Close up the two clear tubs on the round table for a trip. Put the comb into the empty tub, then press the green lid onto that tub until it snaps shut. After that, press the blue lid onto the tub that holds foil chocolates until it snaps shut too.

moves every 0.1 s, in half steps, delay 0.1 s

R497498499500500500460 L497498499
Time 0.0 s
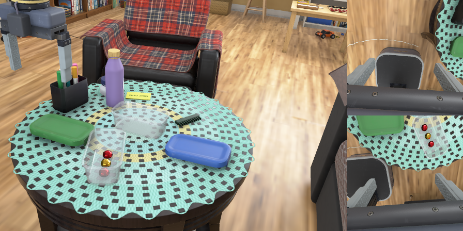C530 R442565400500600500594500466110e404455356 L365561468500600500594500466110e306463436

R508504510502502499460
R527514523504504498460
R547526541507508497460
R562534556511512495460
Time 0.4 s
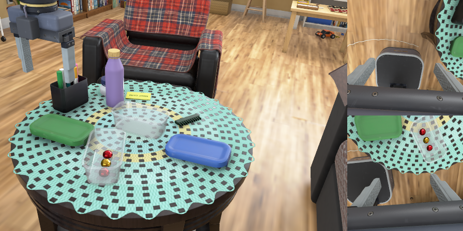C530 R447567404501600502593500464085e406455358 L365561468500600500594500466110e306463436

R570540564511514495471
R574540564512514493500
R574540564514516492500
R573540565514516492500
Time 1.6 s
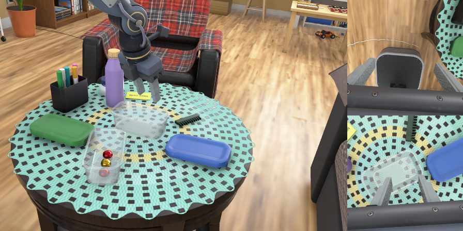C530 R496597447523594526574500433049e438487393 L365561468500600500594500466110e305463436

R573550561512516486500
R570552560510516487500
R564552554509514490500
R554552547509512490500
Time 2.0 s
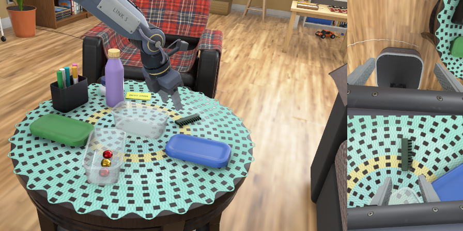C530 R512609460533590529566500425049e443506404 L365561468500600500594500466110e305463436

R542548532507510491500
R524540520504506494500
R510522509
R503508503
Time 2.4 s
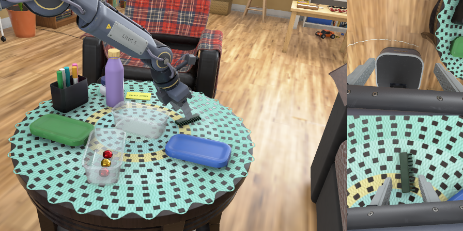C530 R520620466539587530561500421049e444524409 L365561468500600500594500466110e305463436

hold
hold
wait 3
R497494497
hold
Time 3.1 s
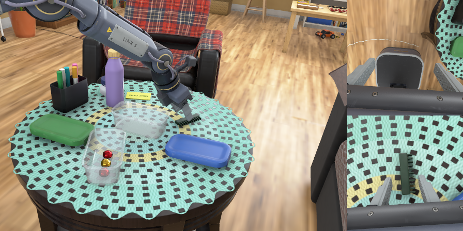C530 R521620467539587530561500421049e444527410 L365561468500600500594500466110e305463436

R497494499
hold
hold
R497510499
R500522500
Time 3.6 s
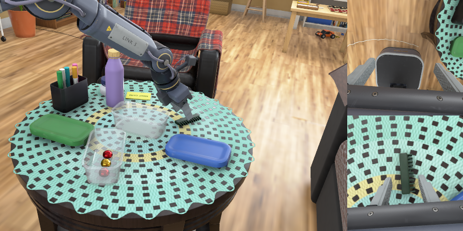C530 R520620466539587530561500421049e444526409 L365561468500600500594500466110e305463436

R500524500
R498518501
R497506499502500499500
R497500499
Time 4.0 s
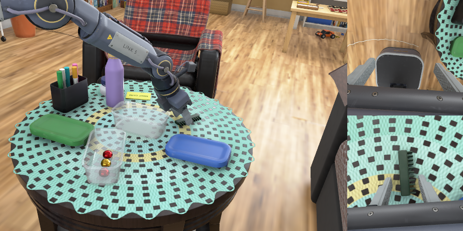C530 R521625467539587530561500421049e444531410 L365561468500600500594500466110e305463436

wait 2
R497498499
hold
R497498499
hold
R497498499
hold
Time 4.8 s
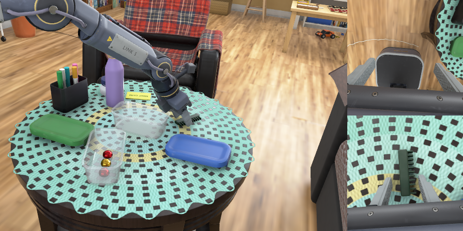C530 R521625467539587531561500421049e444531410 L365561468500600500594500466110e305463436

hold
R497496499500500500464
hold
hold
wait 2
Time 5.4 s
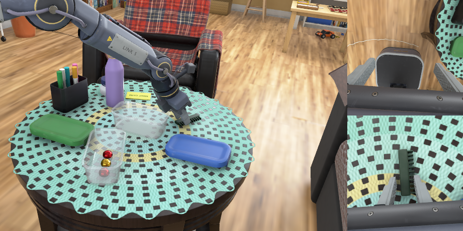C530 R520625466539587531561500421025e444531410 L365561468500600500594500466110e305463436

hold
R497486499
R497464499
R492440497499506498500
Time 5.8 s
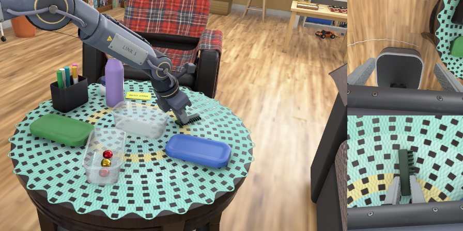C530 R520624466539587531561500421017e444530410 L365561468500600500594500466110e305463436

R484428492500516500500
R475428487500526500500
R468438485500532500500
R462448481500534500500
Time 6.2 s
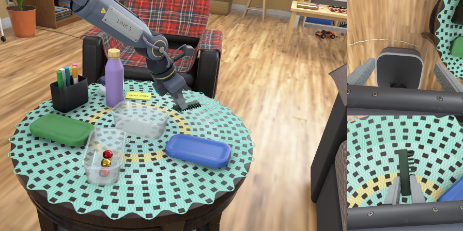C530 R517611465543587526552500415017e440515412 L365561468500600500594500466110e305463436

R458460478498532501500
R454470478498534501500
R447478477499534498500
R444486476499534498500
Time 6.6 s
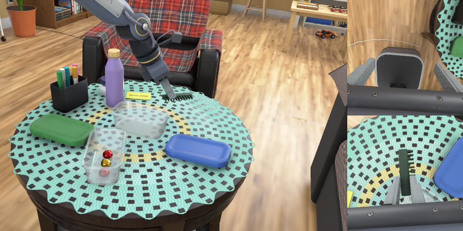C530 R510602462547587516532500405017e428502420 L365561468500600500594500466110e305463436

R442494474500534500500
R444506476498532501500
R445514477498530501500
R456520482500524500500
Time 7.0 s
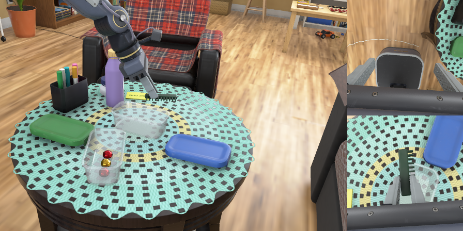C530 R496601456550587502504500400017e414498429 L365561468500600500594500466110e305463436

R470522486500516500500
R484518492500510500500
hold
hold
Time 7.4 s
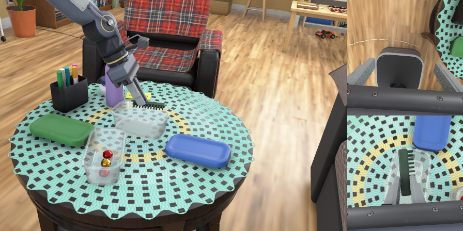C530 R490606453550587495490500400017e408501433 L365561468500600500594500466110e305463436

R497498499
hold
R497512499
R498532501
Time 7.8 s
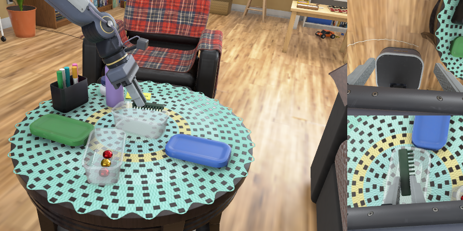C530 R489606453550587495490500401017e408501433 L365561468500600500594500466110e305463436

R498552501
R497560499
R497556499
R497542499
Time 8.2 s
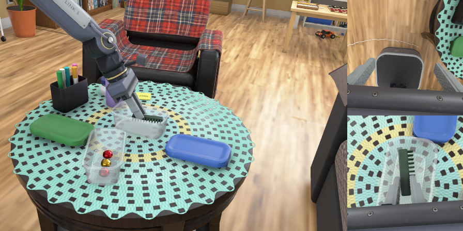C530 R489618453549587495490500401017e409509436 L365561468500600500594500466110e305463436

R498526501
R497516499
R497506499
hold
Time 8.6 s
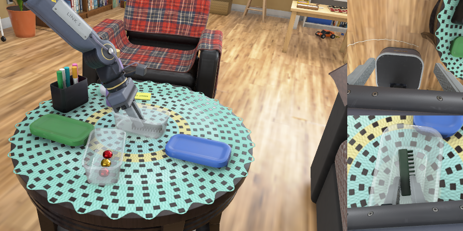C530 R489624453549587495490500401017e410515437 L365561468500600500594500466110e305463436

R500498500
hold
hold
R497498499500500500511
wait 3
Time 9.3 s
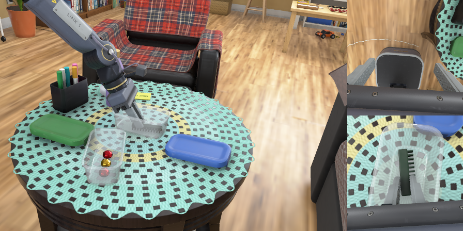C530 R489624453549587495490500401017e410516437 L365561468500600500594500466110e305463436

hold
hold
hold
R499482498
R499460498
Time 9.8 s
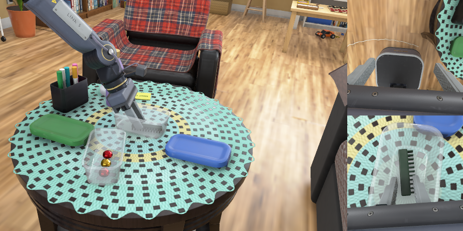C530 R489624453549587495490500401028e410516437 L365561468500600500594500466110e305463436

R497434499
R493416499499500498540
R471422493500502504540
R436444481502508514540
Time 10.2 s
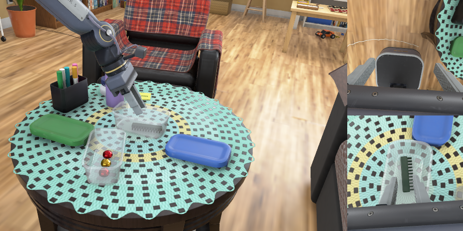C530 R488609453550587495490500401028e408505435 L365561468500600500594500466110e305463436

R411472474503512523540
R402494473504512526540
R400508472505514528540
R400514472505514528538
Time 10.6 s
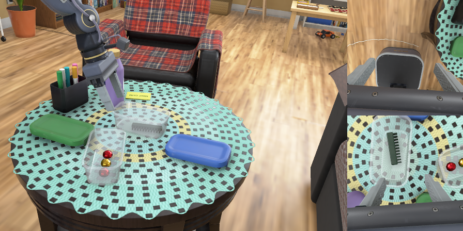C530 R472605448536593494483500401072e404491430 L365561468500600500594500466110e305463436

R400522472506514530500
R404526473506514530500
R409530475507514527500
R421532481507512523500
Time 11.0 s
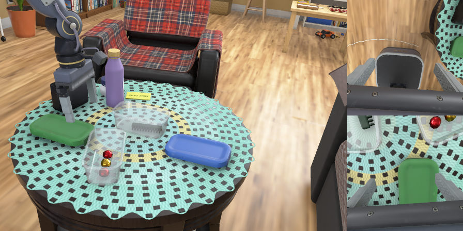C530 R448610442512599496471500404110e406484424 L365561468500600500594500466110e305463436

R439532484505508517500
R459530489503504512500
R478522494502502506500
hold
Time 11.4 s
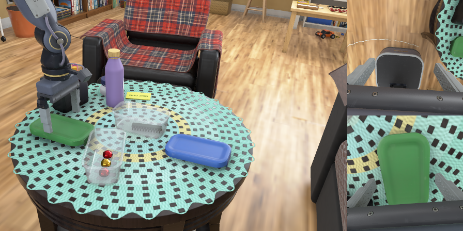C530 R437616439501600499466500406110e411485422 L365561468500600500594500466110e305463436

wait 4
R500498500
hold
hold
R499500498
R499512498
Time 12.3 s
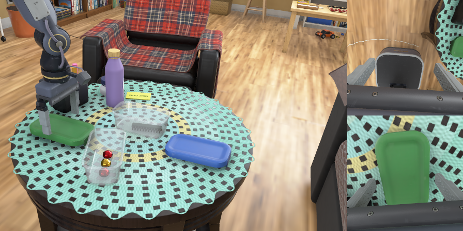C530 R436618439500600500466500406110e412486422 L365561468500600500594500466110e305463436

R499522498
R497526499
R498526501
R500518500
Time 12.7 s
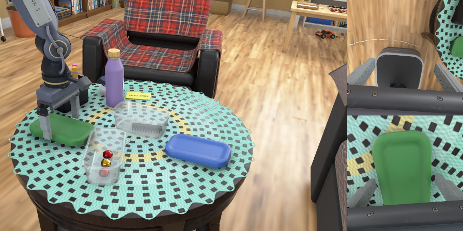C530 R436621439500600500466500406110e414490423 L365561468500600500594500466110e305463436

R499512498
hold
hold
R498498501
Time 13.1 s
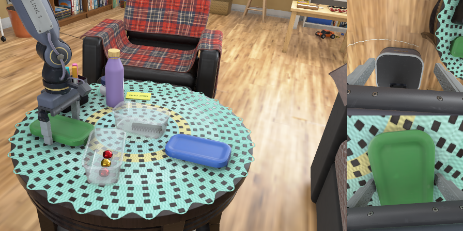C530 R436625439500600500466500406110e415492424 L365561468500600500594500466110e305463436

hold
hold
hold
R499498498500500500476
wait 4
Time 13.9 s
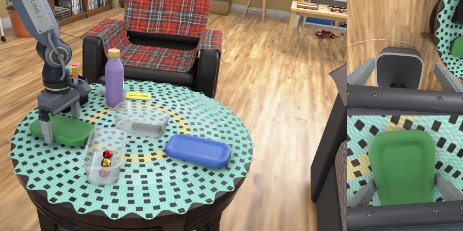C530 R436625439500600500466500406099e415493424 L365561468500600500594500466110e305463436

hold
R497486499
R500464500
R507438501
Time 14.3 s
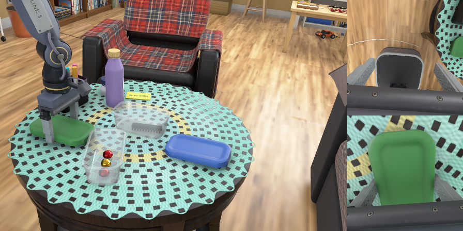C530 R436625439500600500466500406097e415492424 L365561468500600500594500466110e305463436

R517416504501500497500
R529410507502500495500
R546414511504500494500
R563430515504498494500
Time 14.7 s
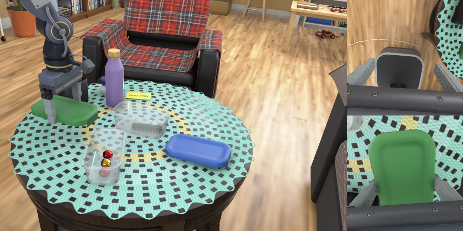C530 R440608440502600501466502406097e410480418 L365561468500600500594500466110e305463436

R577442518506498493500
R586460520506500493500
R594476522505500491500
R596494523505498491500
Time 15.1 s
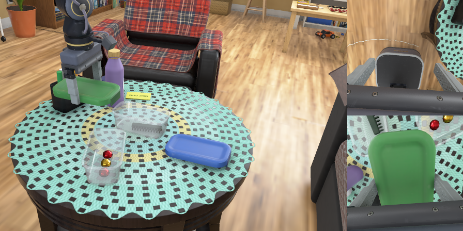C530 R456596444507600505467507406097e412476412 L365561468500600500594500466110e305463436

R594506522506498493500
R589516521506500493500
R578524520504500494500
R558528515504500494500
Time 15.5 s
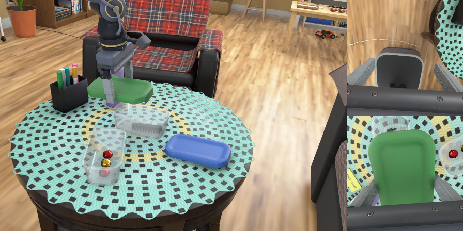C530 R477597449511599508468512406097e421485414 L365561468500600500594500466110e305463436

R538528508
R519520503
R505508502
hold
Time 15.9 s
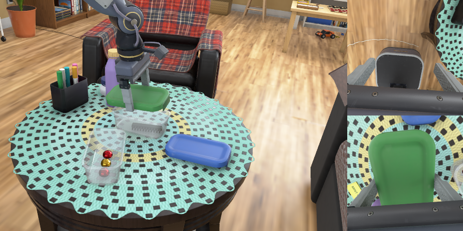C530 R487603451514599510468514406097e427494415 L365561468500600500594500466110e305463436

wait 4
R497496499
hold
hold
hold
R497510499
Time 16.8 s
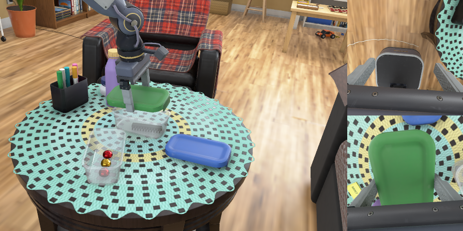C530 R487603452514599510468514406097e427494416 L365561468500600500594500466110e305463436

R499522498
R500526500
R498522501
R498518501
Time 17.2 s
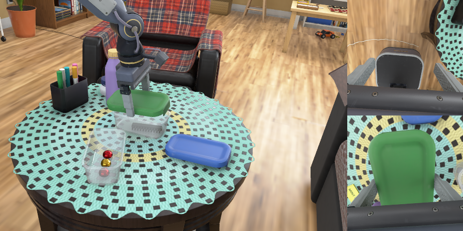C530 R487606451514599510468514406097e428497416 L365561468500600500594500466110e305463436

R503514501
R509506501
R513500501
R512496502
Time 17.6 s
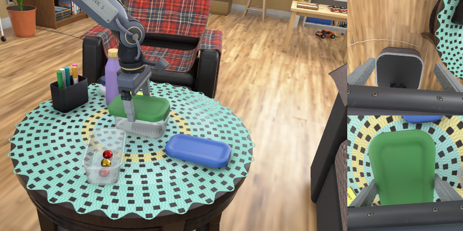C530 R488611452514599510468514406097e430500417 L365561468500600500594500466110e305463436

R509498501
R504500498502500504500
R502504499504498509500
R501506502503498512500
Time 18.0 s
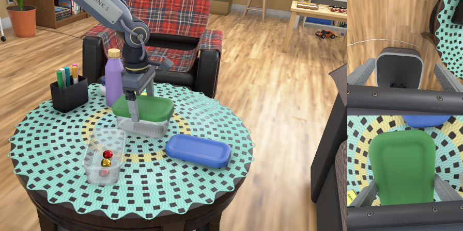C530 R490611452514599510468514406097e431502417 L365561468500600500594500466110e305463436

R499508503501500513500
R498504505498500510500
R499502503492500506500
R499504503486500504500
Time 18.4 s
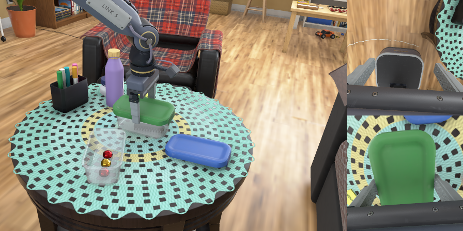C530 R491613453504599511468511406097e435506415 L365561468500600500594500466110e305463436

R498506501486500504500
R497506499490500502500
R497506497492500501500
hold
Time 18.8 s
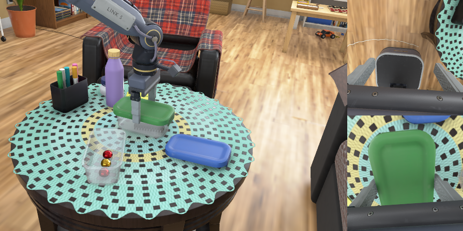C530 R491614453501600502468502405097e434512418 L365561468500600500594500466110e305463436

R497500499498500501500
hold
hold
R497506499
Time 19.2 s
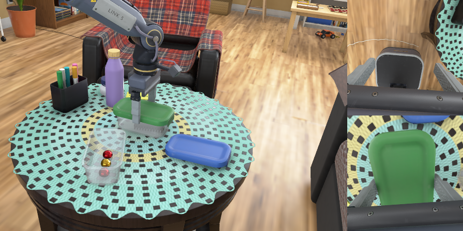C530 R491615453500600500467500405097e434514419 L365561468500600500594500466110e305463436

R497514499
R497518497
R497524497 L500500500
hold
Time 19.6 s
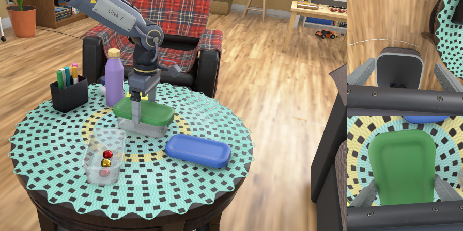C530 R491615453500600500467500405097e434514419 L365561468500600500594500466110e306463436

R497524497
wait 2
R497510497
R497498497500500500513
R497496497
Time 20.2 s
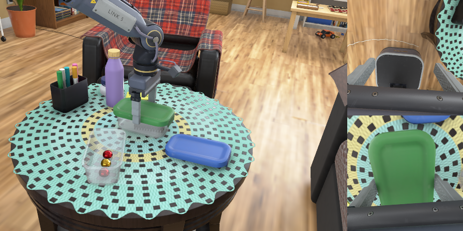C530 R491615453500600500467500405097e434515419 L365561469500600500594500466110e306463436

hold
hold
R497496499
hold
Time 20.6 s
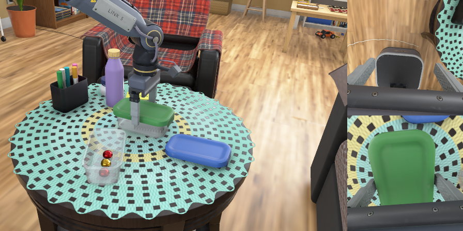C530 R491615453500600500467500405110e434514419 L365561468500600500594500466110e305463436

R500494500
R503476497
R511458489
R540464470497500493500
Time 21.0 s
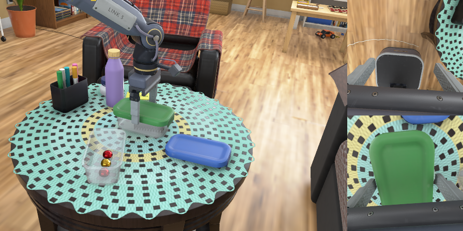C530 R491613453500600500467500405110e434512419 L365561468500600500594500466110e305463436

R570478449494500485500
R583494439493500479500
R586504441493500477500
R586510441492502475500
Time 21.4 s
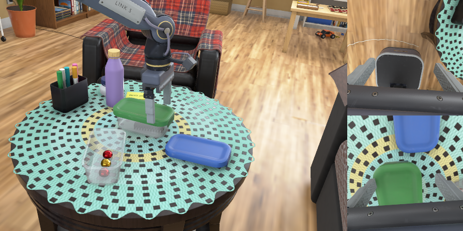C530 R502608445507600497467499405110e437512415 L365561468500600500594500466110e305463436

R586516441492502475500
R575520447493500477500
R563524454494500481500
R546526466496500484500
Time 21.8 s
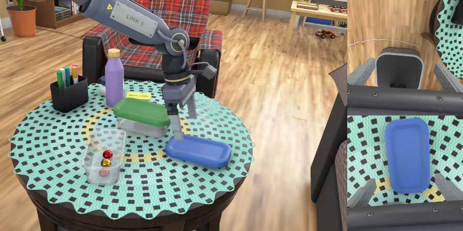C530 R523612431526596490467499406110e442520412 L365561468500600500594500466110e305463436

R526524480498500490500
R510512492
R501502497
hold
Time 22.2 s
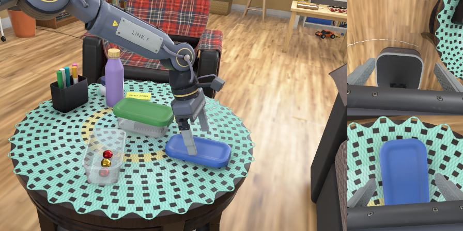C530 R530617426533593488466500406110e444527410 L365561468500600500594500466110e305463436

hold
R497510499
R497524499
R497530499500502500500
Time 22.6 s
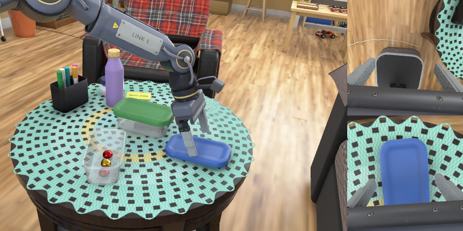C530 R530618426534593488466500406110e444528410 L365561468500600500594500466110e305463436

R497528499
R497520499
R497512499
hold
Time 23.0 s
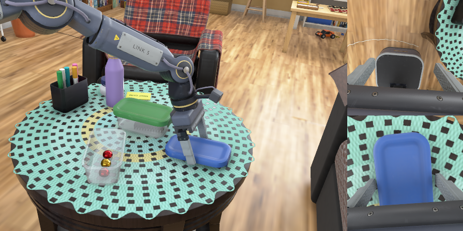C530 R530625426533593487466500406110e445534409 L365561468500600500594500466110e305463436

hold
hold
R499498498500500500476
hold
R497498499
